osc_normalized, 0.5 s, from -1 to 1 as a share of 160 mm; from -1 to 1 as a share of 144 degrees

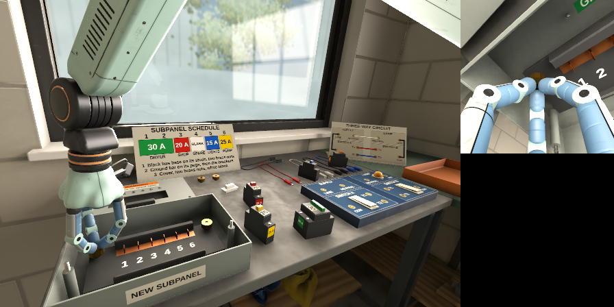R 426 359 44, 0 8 -100, -91 -41 -3, 4, tips 0 -11 146, 9 6 146, -9 5 146. Base. Camera 32 279 330, 86 -41 -30, -42 -91 5

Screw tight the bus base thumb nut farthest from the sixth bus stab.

[-0.001, 0.002, -0.064, 0.000, 0.023, -0.287, 1.00, 0.000, 0.026, -0.011, -0.033, -0.017, -0.021, 0.035, -0.020, -0.024, 0.000, 0.000, 0.000]
